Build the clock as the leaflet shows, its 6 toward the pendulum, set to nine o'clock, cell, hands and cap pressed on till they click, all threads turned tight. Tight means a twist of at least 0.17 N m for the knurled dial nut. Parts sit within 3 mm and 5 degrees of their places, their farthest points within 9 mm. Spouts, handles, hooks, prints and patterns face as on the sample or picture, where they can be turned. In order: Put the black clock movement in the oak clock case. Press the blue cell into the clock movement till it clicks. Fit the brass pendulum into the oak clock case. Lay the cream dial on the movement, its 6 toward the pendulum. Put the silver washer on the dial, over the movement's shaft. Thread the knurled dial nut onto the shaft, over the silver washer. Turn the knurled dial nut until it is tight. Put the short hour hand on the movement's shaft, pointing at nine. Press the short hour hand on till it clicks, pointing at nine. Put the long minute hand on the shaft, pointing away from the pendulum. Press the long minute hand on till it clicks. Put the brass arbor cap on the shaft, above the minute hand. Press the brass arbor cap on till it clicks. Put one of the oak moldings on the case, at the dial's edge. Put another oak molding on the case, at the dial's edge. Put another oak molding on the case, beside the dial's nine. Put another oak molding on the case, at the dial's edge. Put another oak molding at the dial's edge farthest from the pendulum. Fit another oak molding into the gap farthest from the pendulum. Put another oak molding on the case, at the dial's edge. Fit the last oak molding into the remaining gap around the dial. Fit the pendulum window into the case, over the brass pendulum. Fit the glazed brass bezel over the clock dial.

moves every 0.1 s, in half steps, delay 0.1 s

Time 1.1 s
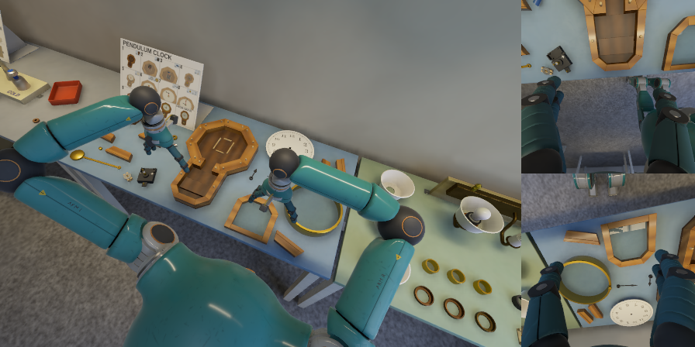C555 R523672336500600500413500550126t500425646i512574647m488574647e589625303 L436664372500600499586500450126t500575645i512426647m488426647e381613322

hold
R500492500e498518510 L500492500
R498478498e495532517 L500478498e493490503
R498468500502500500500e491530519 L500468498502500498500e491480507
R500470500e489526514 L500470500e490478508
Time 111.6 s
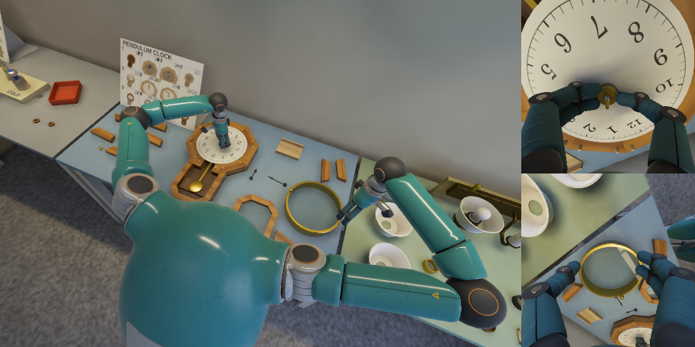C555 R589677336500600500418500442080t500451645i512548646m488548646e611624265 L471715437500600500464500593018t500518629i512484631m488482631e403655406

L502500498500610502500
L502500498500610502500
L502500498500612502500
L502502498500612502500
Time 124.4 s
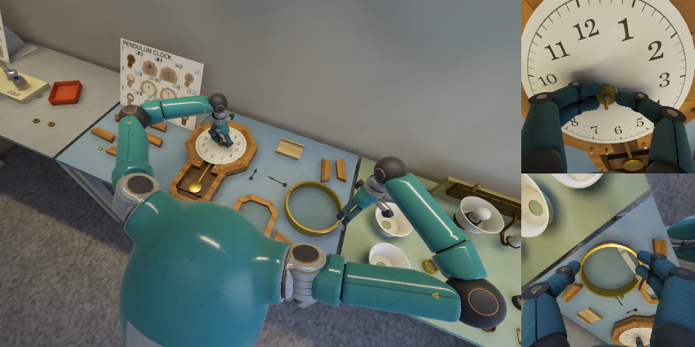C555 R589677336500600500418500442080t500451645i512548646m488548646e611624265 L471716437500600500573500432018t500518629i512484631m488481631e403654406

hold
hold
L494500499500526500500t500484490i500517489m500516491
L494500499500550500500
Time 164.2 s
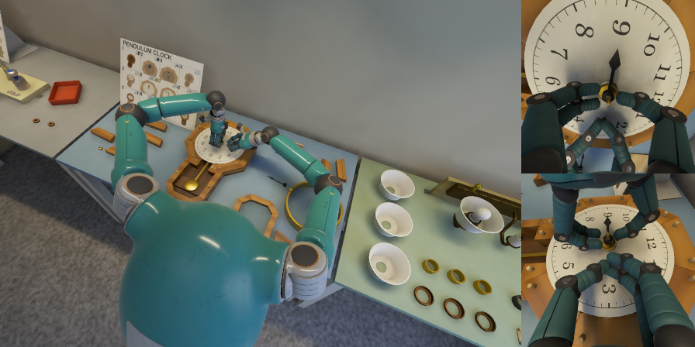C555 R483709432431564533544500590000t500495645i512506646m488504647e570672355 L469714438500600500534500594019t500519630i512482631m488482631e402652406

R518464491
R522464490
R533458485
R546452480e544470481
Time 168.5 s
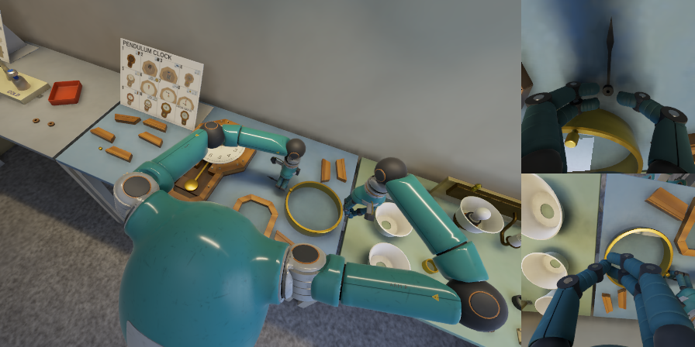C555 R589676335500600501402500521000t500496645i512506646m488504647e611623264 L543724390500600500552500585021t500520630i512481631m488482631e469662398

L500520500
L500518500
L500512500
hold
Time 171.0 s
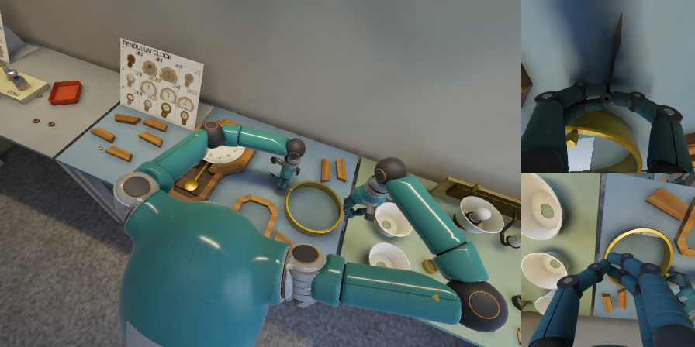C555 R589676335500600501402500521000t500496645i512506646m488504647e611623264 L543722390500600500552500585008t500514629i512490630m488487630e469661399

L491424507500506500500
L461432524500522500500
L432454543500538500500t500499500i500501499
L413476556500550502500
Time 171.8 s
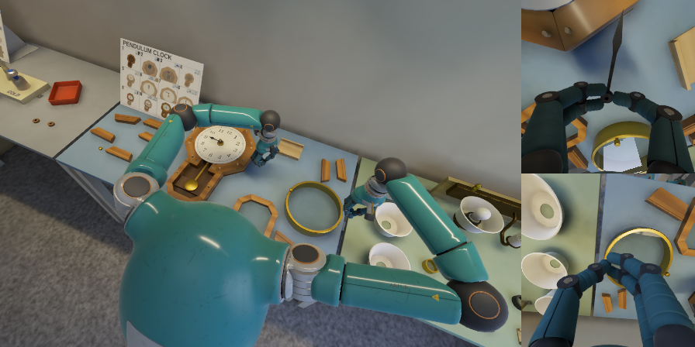C555 R589676335500600501402500521000t500496645i512506646m488504647e611623264 L516706407501600500588500547008t500514629i512490630m488487630e445652409

L404500565500556502500
L404500563500556502500
L404500563500558502500
L404500563500558500500
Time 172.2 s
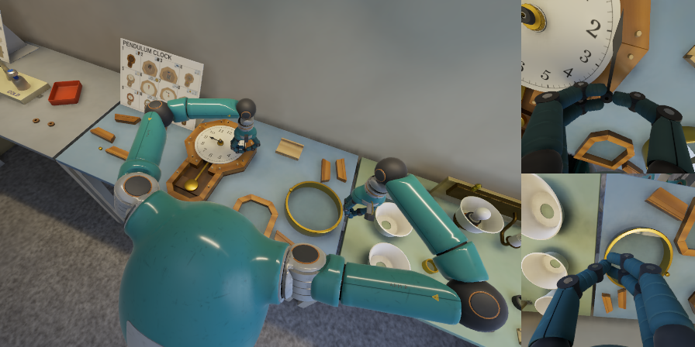C555 R589676335500600501402500521000t500496645i512506646m488504647e611623264 L492706423500600500600500501008t500514629i512490630m488487630e419650410

L406500561500556500500
L416500554500550502500
L429500547500542502500
L447502536500532502500
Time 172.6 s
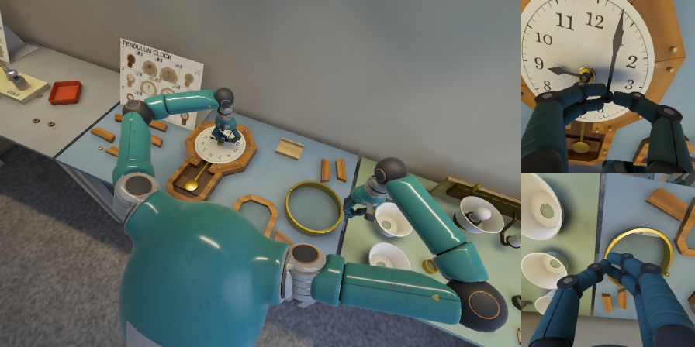C555 R589676335500600501402500521000t500496645i512506646m488504647e611623264 L474706434500600500594500465008t500514629i512490630m488487630e405649407

L466500522502520500500
L484500509502510500500
L495500503
hold
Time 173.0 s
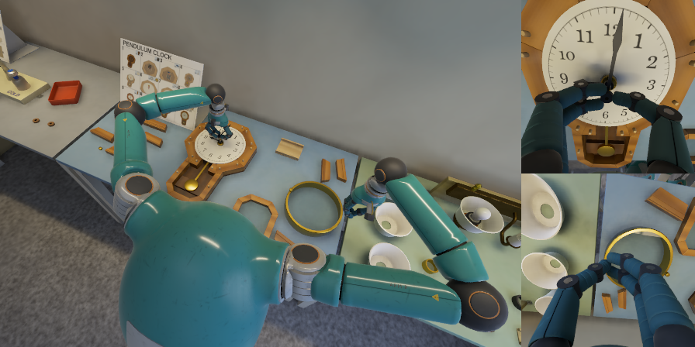C555 R589676335500600501402500521000t500496645i512506646m488504647e611623264 L469706437500600500590500456008t500514629i512490630m488487630e402649406

hold
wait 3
L502498498i500500501m500503499
hold
hold
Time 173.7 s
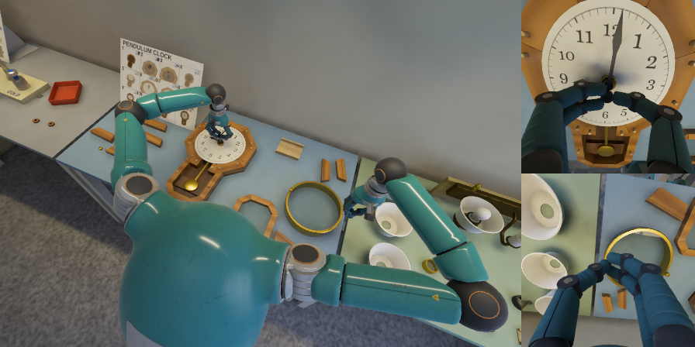C555 R589676335500600500402500521000t500496645i512506646m488504647e611623264 L470706437500600500590500456008t500514629i512490630m488488630e402649406

hold
hold
hold
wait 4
L500504500498494500500
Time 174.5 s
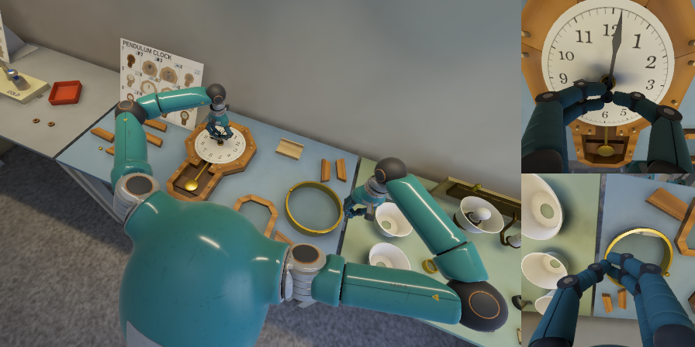C555 R589676335500600500402500521000t500496645i512506646m488504647e611623264 L470706437500600500590500456008t500514629i512490631m488488631e402649406

L502506500498488500500e500496500
L502508500500486500500
L502506502500486500500
L500504502
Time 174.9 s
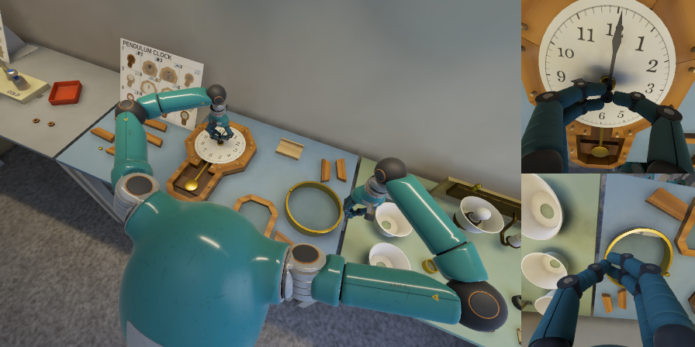C555 R589676335500600500402500521000t500496645i512506646m488504647e611624264 L470707437500600500594500465008t500514629i512490631m488488631e403649406

L500502500
hold
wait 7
L500502500
L500504500
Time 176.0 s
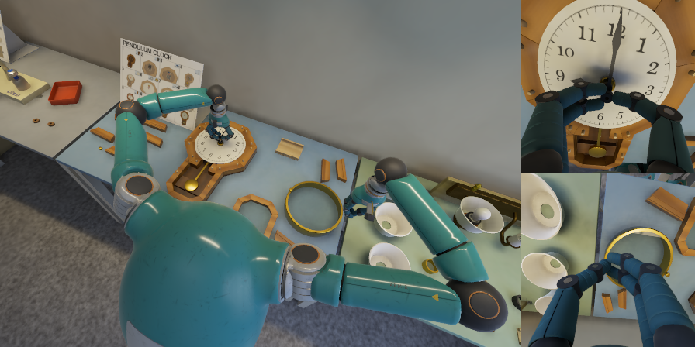C555 R589676335500600500402500521000t500496645i512506646m488504647e611624264 L470707437500600499594500466008t500514629i512490631m488488631e403649406

L500506500
L500508500
L500510500
L500508500
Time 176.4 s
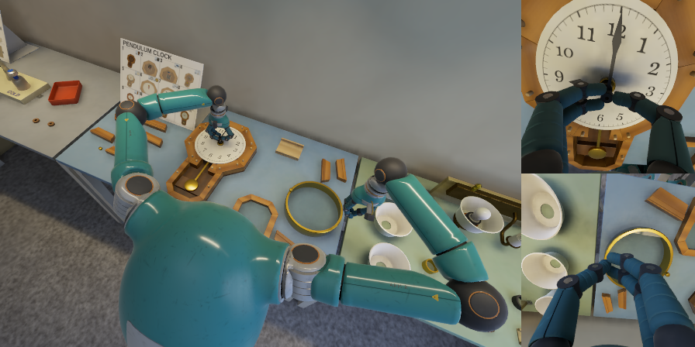C555 R589676335500600500402500521000t500496645i512506646m488504647e611624264 L470709437500600499594500466008t500514629i512490631m488488631e403649406

L500504500
hold
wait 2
Li500501499m500503498
hold
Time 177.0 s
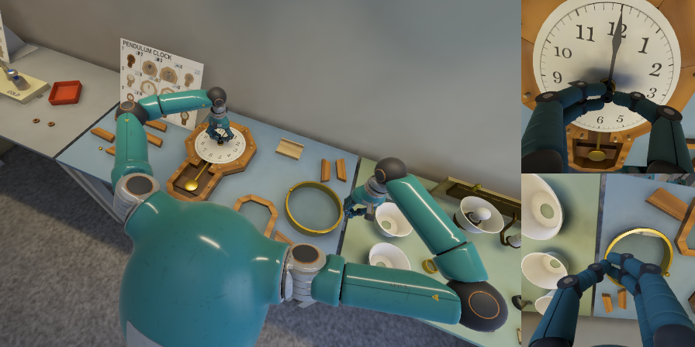C555 R589676335500600500402500521000t500496645i512506646m488504647e611624264 L470710437500600499594500466008t500514629i512490631m488488631e403650406

hold
hold
hold
L500508500
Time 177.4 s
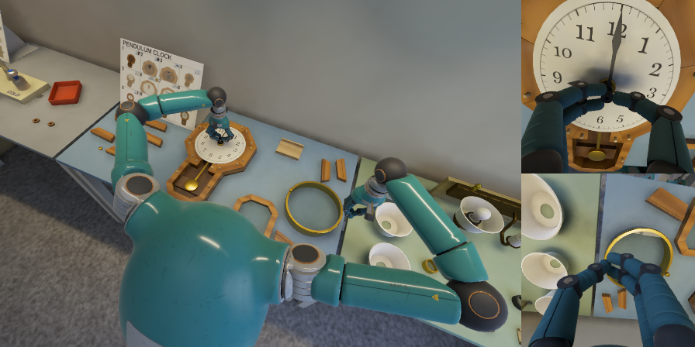C555 R589676335500600500402500521000t500496645i512506646m488504647e611624264 L470710437500600499594500466008t500514629i512490630m488488630e403650406

L500514500t500497499i500502499m500504498
hold
L500502500502500500500
hold
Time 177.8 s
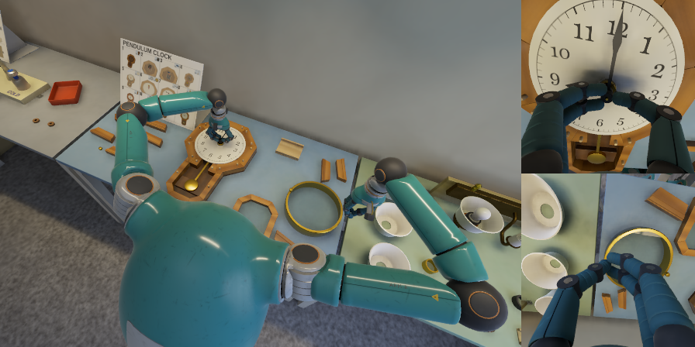C555 R589676335500600500402500521000t500496645i512506646m488504647e611624264 L470712437500600500594500466007t500514629i512491630m488488630e403651406

hold
Lt500497499m500505498
hold
hold
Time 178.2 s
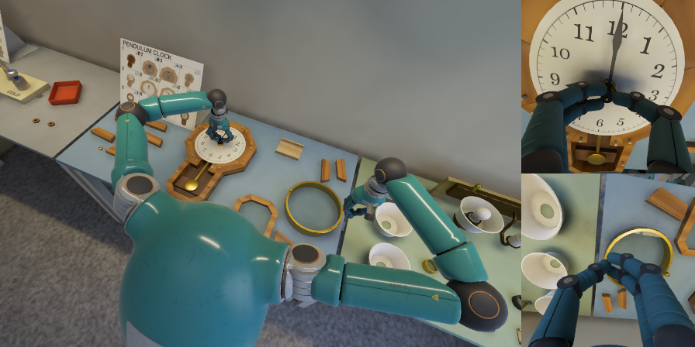C555 R589676335500600500402500521000t500496645i512506646m488504647e611624264 L470712437500600500594500466007t500513629i512491630m488488631e402651406

Lm500505497
hold
Li500502499
hold
Lt500496498
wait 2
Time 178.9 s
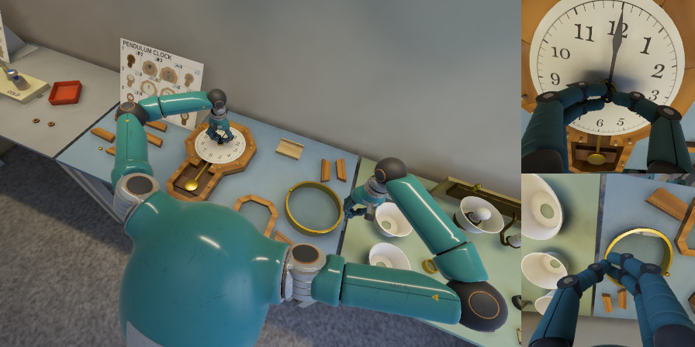C555 R589676335500600500402500521000t500496645i512506646m488504647e611624264 L470711437500600500594500466007t500513629i512491630m488488630e402650406

hold
hold
hold
hold
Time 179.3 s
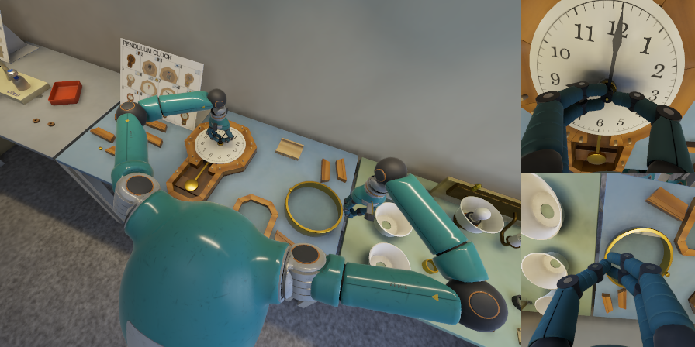C555 R589676335500600500402500521000t500496645i512506646m488504647e611624264 L470711437500600500594500466007t500513629i512491630m488488630e402650406

hold
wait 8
Lm500506496
hold
hold
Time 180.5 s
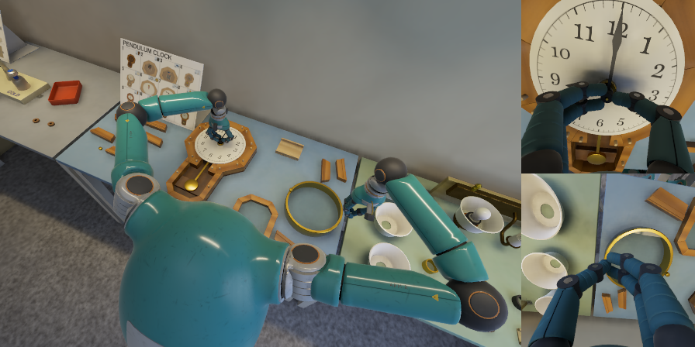C555 R589676335500600500402500521000t500496645i512506646m488504647e611624264 L470712437500600500594500466007t500513629i512491630m488488630e402650406

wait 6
L500504500
L500506500500502500500
hold
hold
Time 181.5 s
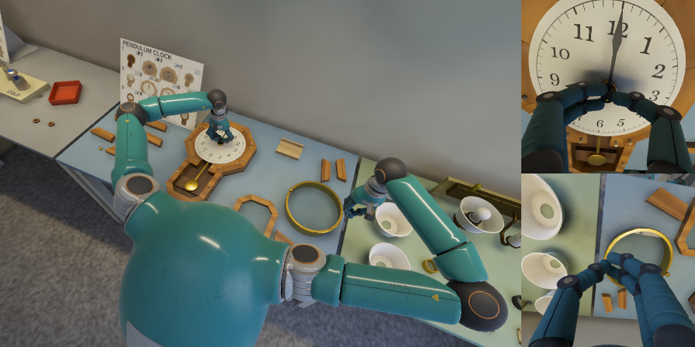C555 R589676335500600501402500521000t500496645i512506646m488504647e611624264 L470712437500600500594500465007t500513629i512491630m488488630e402651406

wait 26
L500506500t500495497i500502500
L500510500m500507496
R500500500 L500510500
hold
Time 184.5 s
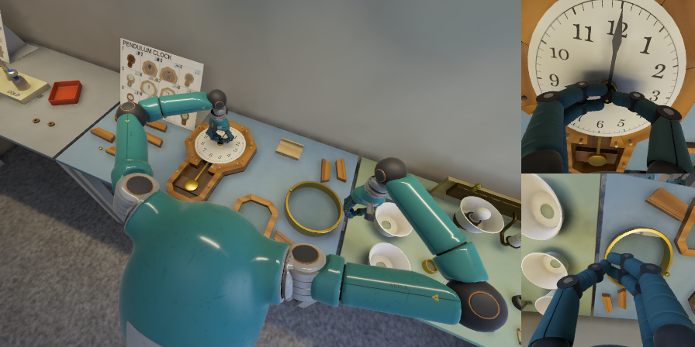C555 R589676335500600501402500521000t500496645i512506646m488504647e611624264 L470712437500600500594500465006t500513628i512491630m488488629e403651406

L500508500t500495499
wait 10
Li500503499
hold
hold
hold
hold
L500504500
L500500500498498500500t500497499i500502499m500506497
L500500500500486500500t500498500m500506498
L500502500500476500500i500501500m500505498
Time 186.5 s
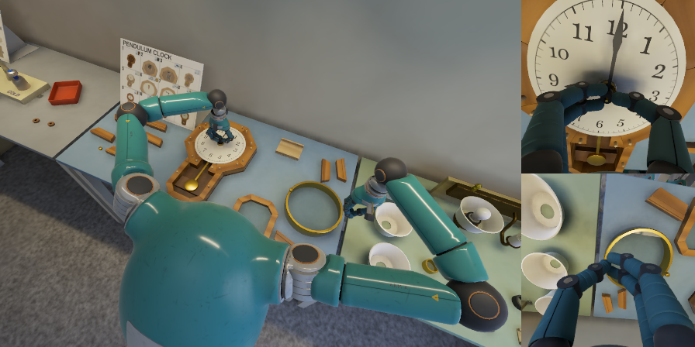C555 R589676335500600500402500521000t500496645i512506646m488504647e611624264 L470712437500600500594500467006t500513629i512491630m488488630e403651406

L500502500500482500500t500499500i500500501m500504498
L500502500t500499500
hold
hold
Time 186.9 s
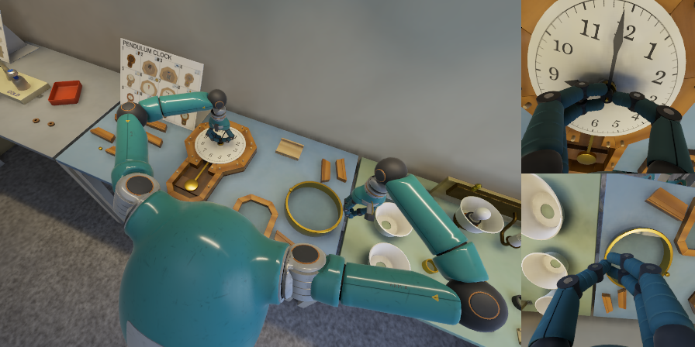C555 R589676335500600501402500521000t500496645i512506646m488504647e611624264 L470712437500600500597500477007t500514629i512491630m488488630e403651406

hold
hold
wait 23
L500502500500512500500i500501499m500503499
L500502500500522500500
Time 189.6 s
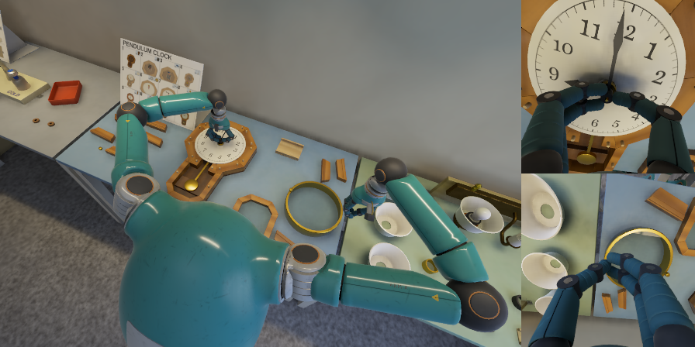C555 R589676335500600501402500521000t500496645i512506646m488504647e611624264 L470712437500600500597500476007t500514629i512491630m488488630e403651406

L500502500500518500500i500500499
Lt500499500m500502499
Lm500501500
Lt500501500i500499500m500499500
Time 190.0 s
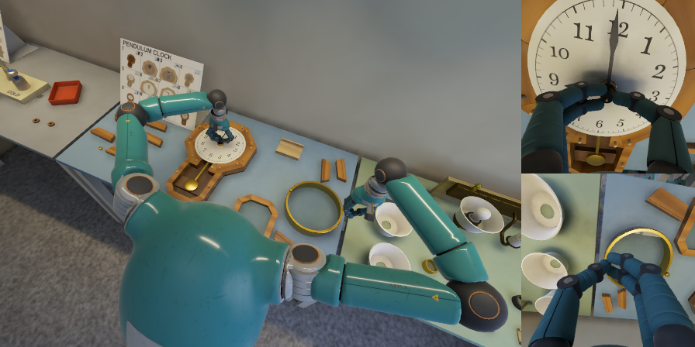C555 R589676335500600501402500521000t500496645i512506646m488504647e611624264 L470712437500600500594500466008t500514630i512490630m488488630e403651406

Lt500502500i500498500m500498500
Lt500504500i500497500m500496500
Lt500504500i500496500m500496500
Li500495500
hold
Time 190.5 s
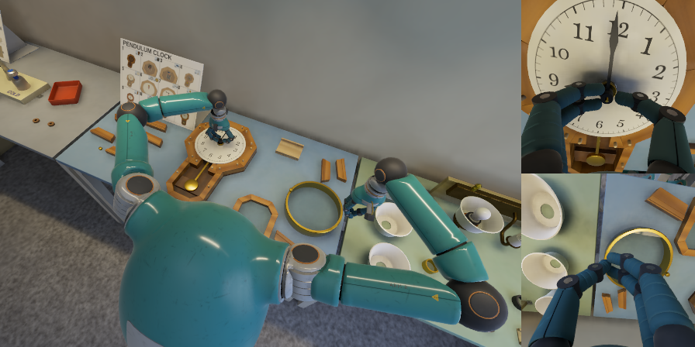C555 R589676335500600500402500521000t500496645i512506646m488504647e611624264 L470712437500600500594500466016t500518630i512486630m488484630e403651406

hold
hold
Lt500499500m500500501
hold
hold
Li500499500
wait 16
L498496500500492500500
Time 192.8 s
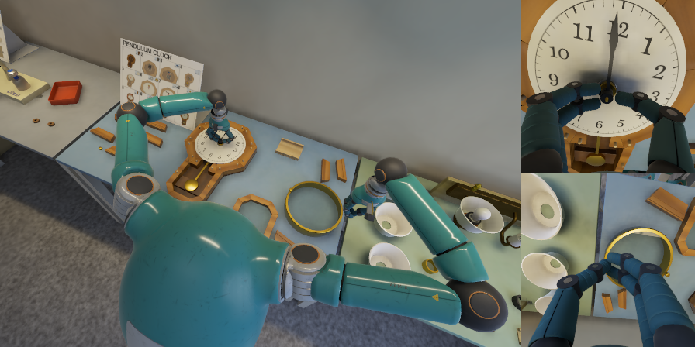C555 R589676335500600500402500521000t500496645i512506646m488504647e611624264 L470712437500600500594500466017t500518630i512483630m488483631e403651406

L498492500500488500500t500496500i500504501m500505500
L498494500500492500500t500495500
L498498500500496500500i500505500m500506500
Lt500501500i500506500m500506500
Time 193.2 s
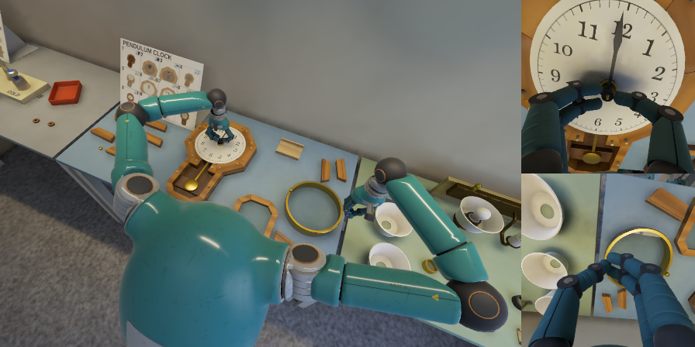C555 R589676335500600501402500521000t500496645i512506646m488504647e611624264 L470711437500600500596500472012t500515630i512485631m488486631e402651406

L500500500i500506500m500506500
Li500505499m500501499
Lt500499499i500501499m500501499
Lt500497499m500501499
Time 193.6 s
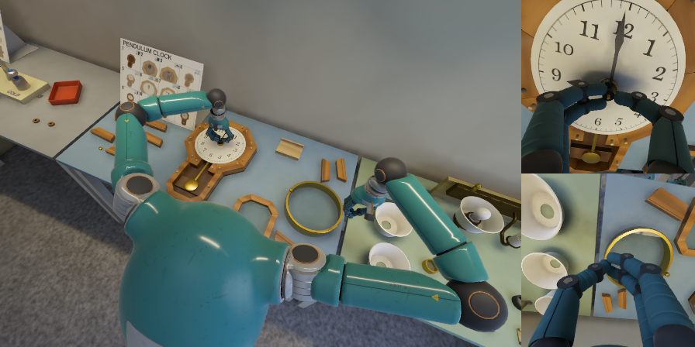C555 R589676335500600500402500521000t500496645i512506646m488504647e611624264 L470711437500600500596500472008t500516630i512490631m488490631e402651406

Lm500502499
Lt500497499i500502499m500503499
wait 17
L500500500500508500500
L500500500500514500500t500497498i500503498m500504498
Li500504498
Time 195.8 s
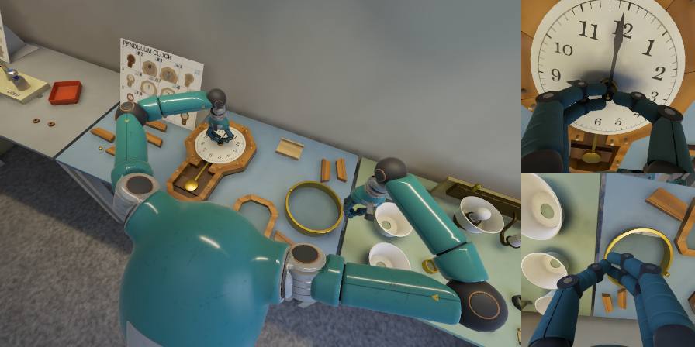C555 R589676335500600500402500521000t500496645i512506646m488504647e611624264 L470711437500600500595500469007t500515630i512490631m488491631e402651406

Lt500496498m500504498
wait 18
Lt500497499i500505497
hold
hold
hold
hold
hold
hold
hold
hold
L500500500500508500500
L500500500500514500500
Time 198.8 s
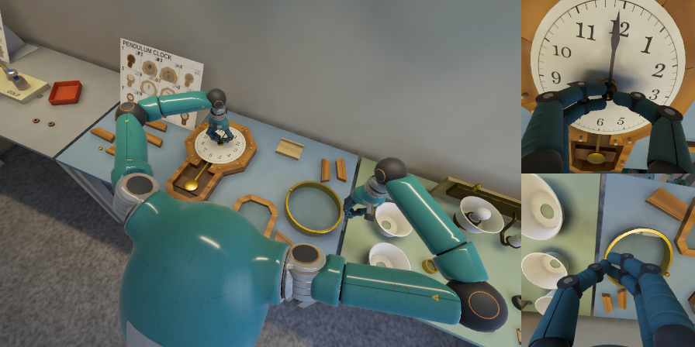C555 R589676335500600500402500521000t500496645i512506646m488504647e611624264 L470711437500600500594500466007t500514629i512490631m488491631e402651406

L500500500500510500500
hold
hold
hold
Lm500504498
hold
hold
Li500506496m500504497
hold
hold
Lt500496499
hold
hold
hold
Lm500505497
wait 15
R488502508502508500500
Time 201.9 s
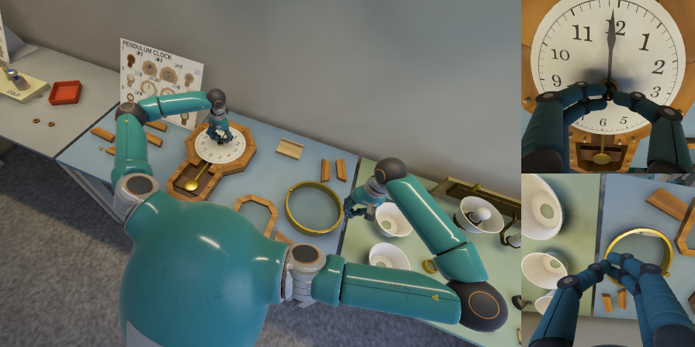C555 R589676335500600500402500521000t500496645i512506646m488504647e611624264 L470711437500600500592500460007t500515630i512490631m488492631e402651406

R475502516506518503500
R457504527509530506500
R441504538511542508500
R427506546514550511500
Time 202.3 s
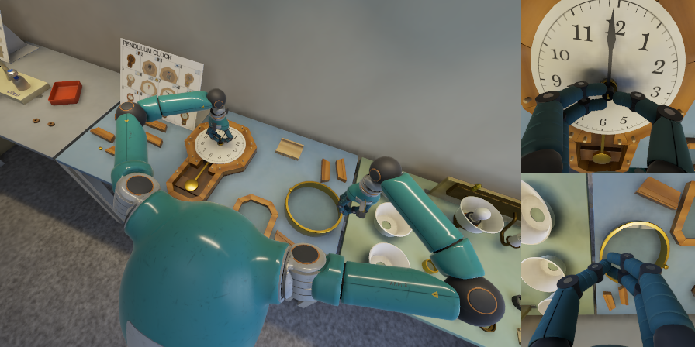C555 R584677339498600504406497533000t500496645i512506646m488504647e612625267 L470711437500600500592500460007t500514630i512490631m488492631e402651406

R420508551516556513500e513520563
R418508553516558515500e512522571
R418506553515558517500e509526579
R420508551513558520500e504528582
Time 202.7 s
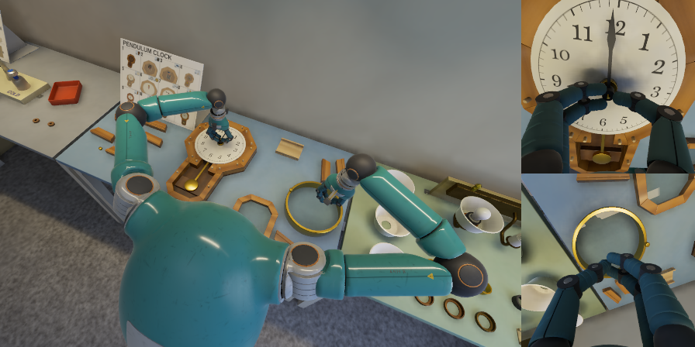C555 R567678350494598517427484566000t500496645i512506646m488504647e616631281 L470711437500600500592500460007t500514630i512490631m488492631e402651406

R420508553512556522500e497524587
R418508553512556522500
R416508550512556524500
R418508551511556528500
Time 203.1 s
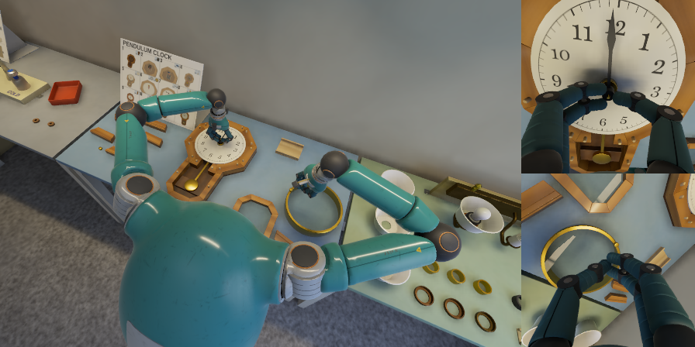C555 R549680362489595530464468588000t500496645i512506646m488504647e615636301 L470711437500600500592500460007t500514630i512490631m488492631e402651406

R420508553511556530500
R420508551511554532500
R418508551511552532500
R418508551508550534500
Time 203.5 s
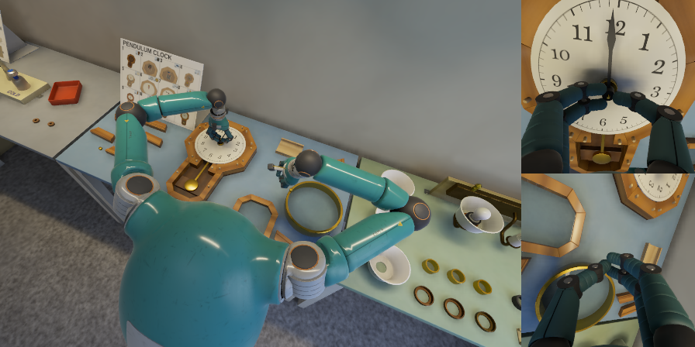C555 R529681375483588545515457589000t500496645i512506646m488504647e606644326 L470711437500600500592500460007t500514630i512490631m488492631e402651406

R418508553508550538500
R420508553508548538500
R420508551507548540500e438538566
R420510551505546541500
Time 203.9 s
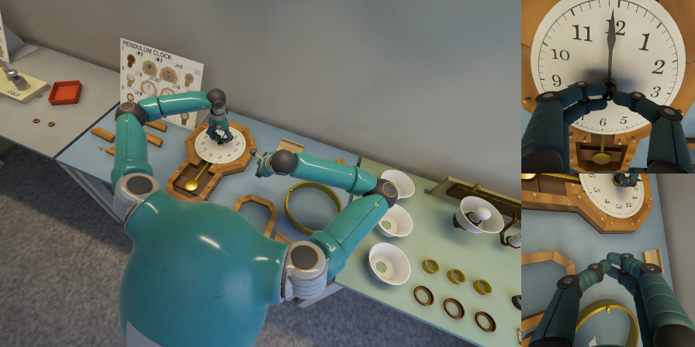C555 R510683387479580557556463574000t500496645i512506646m488504647e593652343 L470711437500600500592500460007t500514630i512490631m488492631e402651406

R418508551505544543500
R420510551505542543500
R422510551505540543500
R433516549504532537500e437548526
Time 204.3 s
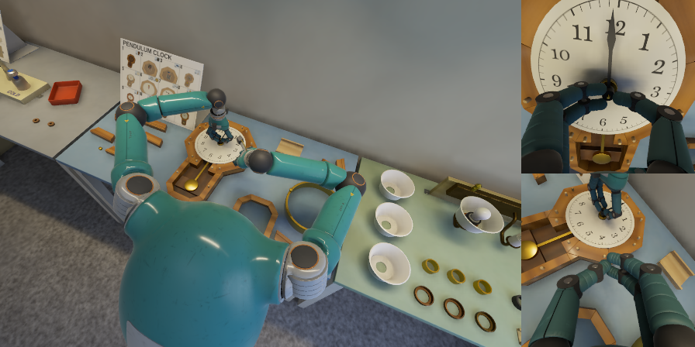C555 R493685398475570567586484549000t500496645i512506646m488504647e577665353 L470711437500600500592500460007t500514630i512490631m488492631e402651406

R445524547503524527500e450538518
R464534545503514517500
R477538541
R486536536
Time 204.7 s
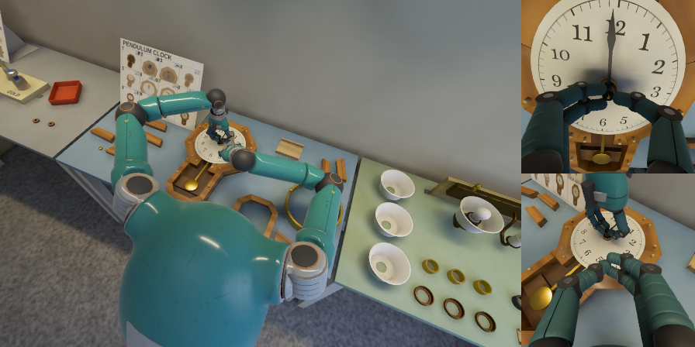C555 R482691409474565572594500535000t500496645i512506646m488504647e568672356 L470711437500600500592500460007t500515630i512490631m488492631e402651406

R491528527
R496516513
hold
hold
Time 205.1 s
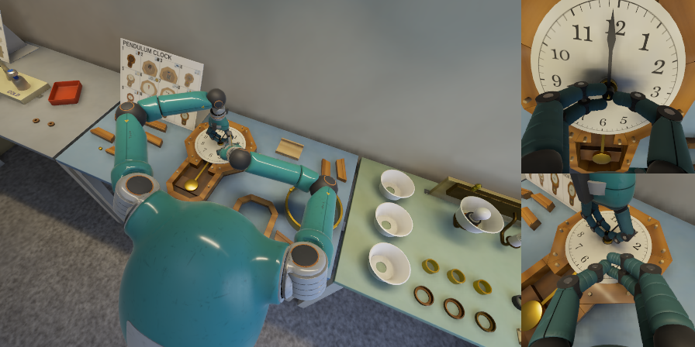C555 R480696414474564572594499535000t500496645i512506646m488504647e566674356 L470711437500600500592500460007t500514630i512490631m488492631e402651406

hold
hold
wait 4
R498510510
R495520519
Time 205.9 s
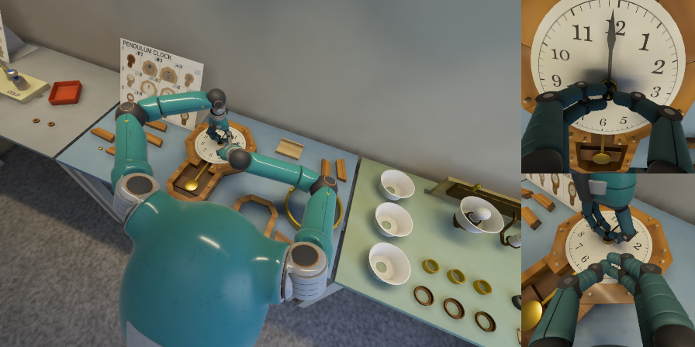C555 R480696414473564572594499535000t500496645i512506646m488504647e566675356 L470711437500600500592500460007t500514630i512490631m488492631e402651406

R489528527
R489530529e486508502
R491532529e487508502
R490530525e486510502
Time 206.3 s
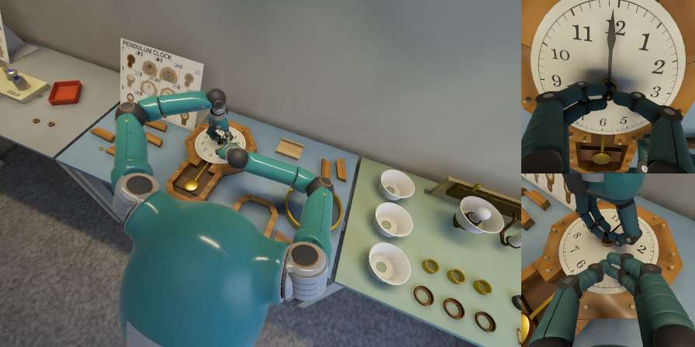C555 R478702419474564572594499535000t500496645i512506646m488504647e564677356 L470711437500600500592500460007t500514630i512490631m488492631e402651406

R493524519e488512500
R496516513e494508499
R497516508e496508499
R497518506e496508499
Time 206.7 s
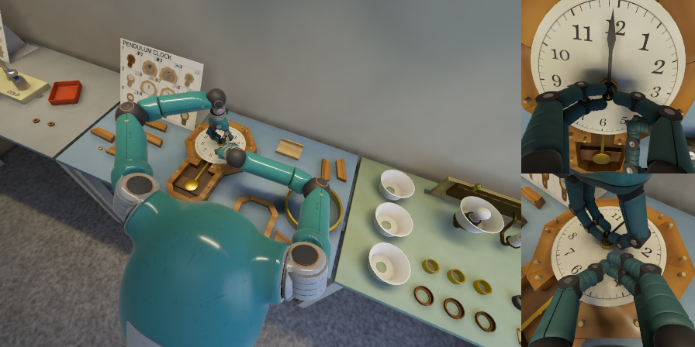C555 R476707423473564572594499535000t500496645i512506646m488504647e561679356 L470711437500600500592500460007t500515630i512490631m488492631e402651406

R499516508e496508497
R499514508e496506497
R497514506e496506499
R497516506e496506499
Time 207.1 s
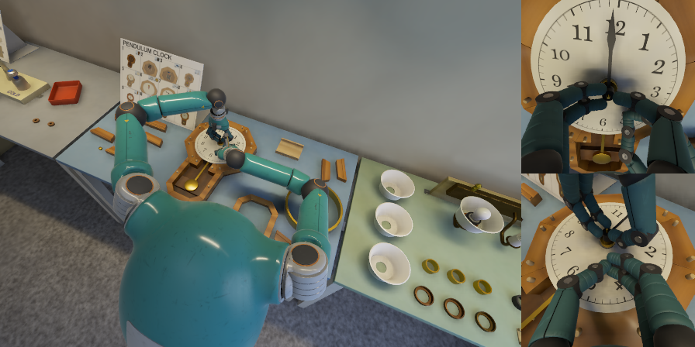C555 R476710425473564572594499535000t500496645i512506646m488504647e560680356 L470711437500600500592500460007t500515630i512490631m488492631e402651406

Rm500498499
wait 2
Lt500495498i500508495
L502500502
hold
L502498502
